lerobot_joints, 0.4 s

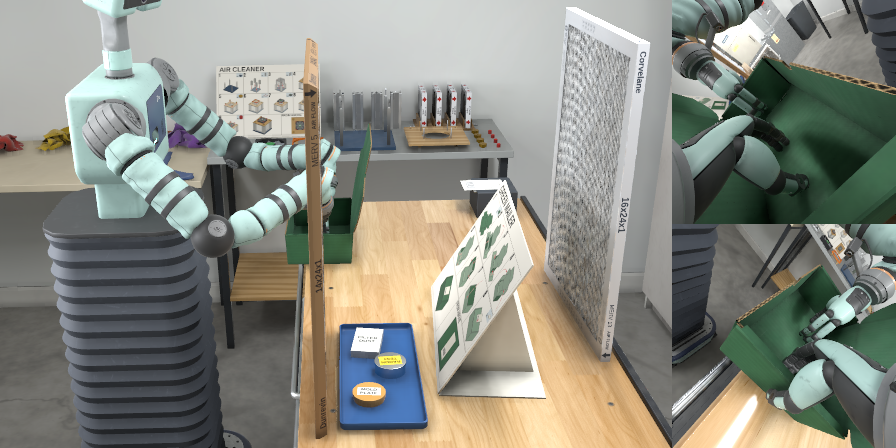R joints 39 26 -34 90 89 -104 -11, 453 -105 985, 6 -26 -97, 7 97 -25, 26, tips 13 24 103, 17 62 105, 4 64 105. L joints 37 18 -30 80 91 -92 -30, 462 47 965, 7 -1 -100, 3 100 -1, 46, tips 14 -11 104, 18 -68 105, 3 -70 105. Torso joints 402. Base. Camera 481 -1935 1821, 1 92 -39, 100 -1 -2
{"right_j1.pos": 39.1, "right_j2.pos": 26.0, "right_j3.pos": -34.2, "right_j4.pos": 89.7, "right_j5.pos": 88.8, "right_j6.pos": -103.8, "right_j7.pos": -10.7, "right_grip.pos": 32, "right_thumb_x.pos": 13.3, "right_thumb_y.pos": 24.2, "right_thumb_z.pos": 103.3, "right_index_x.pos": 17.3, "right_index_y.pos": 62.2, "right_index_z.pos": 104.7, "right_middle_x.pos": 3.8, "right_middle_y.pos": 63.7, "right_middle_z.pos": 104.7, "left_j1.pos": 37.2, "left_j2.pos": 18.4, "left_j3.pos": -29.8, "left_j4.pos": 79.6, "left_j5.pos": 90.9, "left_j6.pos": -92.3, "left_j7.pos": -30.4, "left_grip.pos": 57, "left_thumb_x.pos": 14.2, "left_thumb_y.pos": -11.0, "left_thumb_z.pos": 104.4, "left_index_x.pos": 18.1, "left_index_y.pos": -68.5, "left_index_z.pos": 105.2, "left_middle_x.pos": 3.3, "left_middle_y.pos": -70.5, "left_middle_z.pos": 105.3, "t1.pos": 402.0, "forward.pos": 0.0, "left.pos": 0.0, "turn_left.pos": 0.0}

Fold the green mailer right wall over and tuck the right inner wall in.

{"right_j1.pos": 39.4, "right_j2.pos": 26.6, "right_j3.pos": -34.1, "right_j4.pos": 89.5, "right_j5.pos": 89.8, "right_j6.pos": -104.3, "right_j7.pos": -10.7, "right_grip.pos": 11, "right_thumb_x.pos": 13.9, "right_thumb_y.pos": 36.5, "right_thumb_z.pos": 100.2, "right_index_x.pos": 17.3, "right_index_y.pos": 53.1, "right_index_z.pos": 102.8, "right_middle_x.pos": 3.8, "right_middle_y.pos": 58.0, "right_middle_z.pos": 103.6, "left_j1.pos": 36.9, "left_j2.pos": 17.9, "left_j3.pos": -29.9, "left_j4.pos": 78.2, "left_j5.pos": 89.9, "left_j6.pos": -91.5, "left_j7.pos": -32.0, "left_grip.pos": 59, "left_thumb_x.pos": 12.2, "left_thumb_y.pos": -9.5, "left_thumb_z.pos": 104.9, "left_index_x.pos": 17.3, "left_index_y.pos": -67.8, "left_index_z.pos": 106.1, "left_middle_x.pos": 3.0, "left_middle_y.pos": -71.1, "left_middle_z.pos": 105.6, "t1.pos": 401.6, "forward.pos": 0.2, "left.pos": 0.0, "turn_left.pos": 0.0}
